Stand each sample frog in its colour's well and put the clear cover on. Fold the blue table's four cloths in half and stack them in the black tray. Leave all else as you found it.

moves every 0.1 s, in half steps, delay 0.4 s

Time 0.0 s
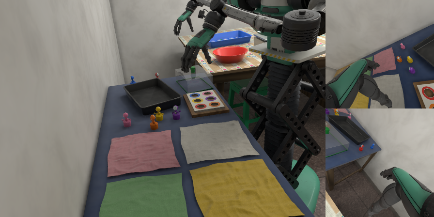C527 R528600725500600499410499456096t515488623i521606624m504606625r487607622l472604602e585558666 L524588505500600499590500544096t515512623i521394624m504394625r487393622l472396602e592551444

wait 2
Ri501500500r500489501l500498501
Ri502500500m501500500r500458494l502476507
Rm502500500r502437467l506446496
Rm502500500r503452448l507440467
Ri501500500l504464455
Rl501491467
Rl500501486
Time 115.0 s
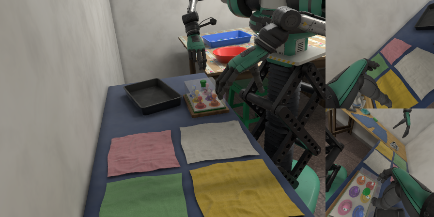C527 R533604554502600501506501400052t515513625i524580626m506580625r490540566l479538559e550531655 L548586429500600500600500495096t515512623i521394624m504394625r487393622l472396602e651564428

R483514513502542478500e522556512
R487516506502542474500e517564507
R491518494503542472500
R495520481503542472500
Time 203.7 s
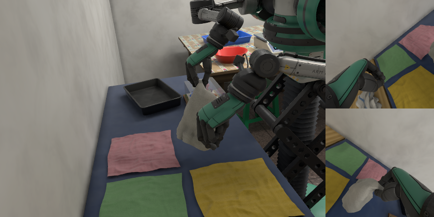C527 R522591457500600500400500495000t516536625i522550626m504548626r488547622l473548610e537544544 L521599387500600501600500506000t515458624i524450625m506450625r490458560l478459555e629567381

hold
L500500500
hold
hold
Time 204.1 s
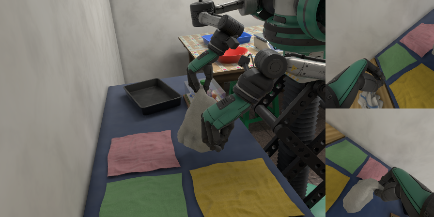C527 R523595457500600500400500495000t516536625i522550626m504548626r488547622l473548610e537546544 L523599384500600500600500507000t515458624i524450625m506450625r490458560l478459555e630568382

hold
R500500502
R501502506
R504506511
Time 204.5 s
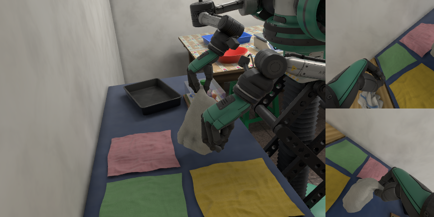C527 R523595457500600500400500495000t516536625i522550626m504548626r488547622l473548610e537546544 L523599384500600500600500506000t515458624i524450625m506450625r490458560l478459555e630568382

R509512516e498498514
R515516521
R518520527
R519524532
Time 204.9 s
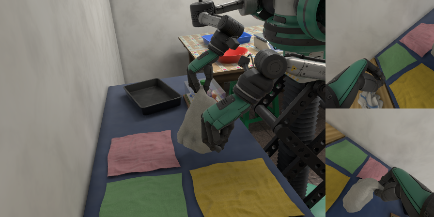C527 R523595458500600500400500495000t516536625i522550626m504548626r488547622l473548610e537546545 L523599384500600500600500506000t515458624i524450625m506450625r490458560l478459555e630568382

R519524532
R519524532
R517524531
R517524531
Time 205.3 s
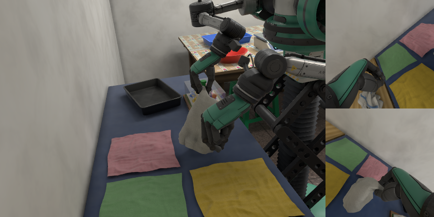C527 R525599462500600500400500495000t516536625i522550626m504548626r488547622l473548610e536547548 L523599384500600500600500506000t515458624i524450625m506450625r490458560l478459555e630568382

R519524530
R519526530
R519526530
R517526529
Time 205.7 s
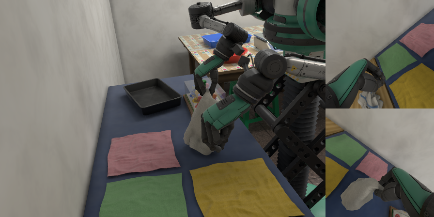C527 R529604468500600500400500495000t516536625i522550626m504548626r488547622l473548610e536549553 L523599384500600500600500506000t515458624i524450625m506450625r490458560l478459555e630568382

R517526531e500504522
R517526531
R517526529
R518526527
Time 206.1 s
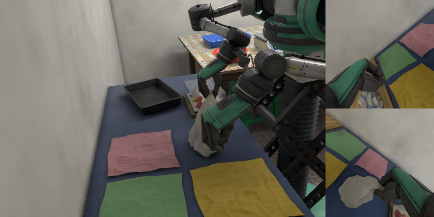C527 R533609474500600500400500495000t516536625i522550626m504548626r488547622l473548610e536552558 L523599384500600500600500506000t515458624i524450625m506450625r490458560l478459555e630568382

R517528529
R517526529
R517528529
R517528529
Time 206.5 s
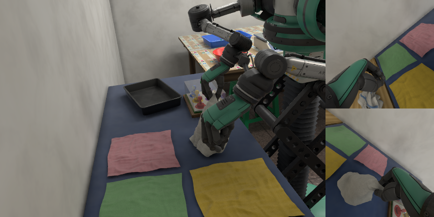C527 R536614480500600500400500495000t516536625i522550626m504548626r488547622l473548610e536553563 L523599384500600500600500506000t515458624i524450625m506450625r490458560l478459555e630568382

R517528529
R517526529
R517528529e503502519
R517528529e505504519
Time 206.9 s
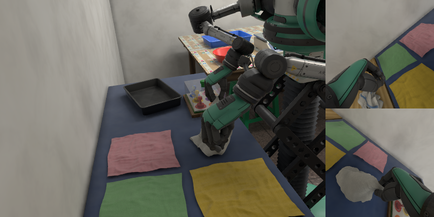C527 R539619485500600500400500495000t516536625i522550626m504548626r488547622l473548610e537556567 L523599384500600500600500506000t515458624i524450625m506450625r490458560l478459555e630568382

R517526529
R519526530
R517528529
R517528529
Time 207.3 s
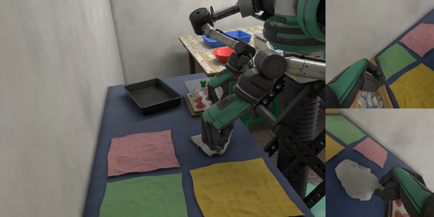C527 R543625491500600500400500495000t516536625i522550626m504548626r488547622l473548610e539558571 L523599384500600500600500506000t515458624i524450625m506450625r490458560l478459555e630568382

R517528529
R517526529
R515528529
R515528529e506506515
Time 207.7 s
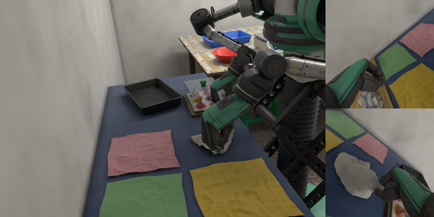C527 R546631497500600500400500495000t516536625i522550626m504548626r488547622l473548610e540560575 L523599384500600500600500506000t515458624i524450625m506450625r490458560l478459555e630568382

R516528527
R514526527
R514522523
R511518518
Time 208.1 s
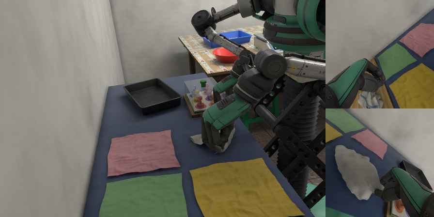C527 R550636503500600500400500495000t516536625i522550626m504548626r488547622l473548610e542563579 L523599384500600500600500506000t515458624i524450625m506450625r490458560l478459555e630568382

R508512514
R505508509
hold
hold
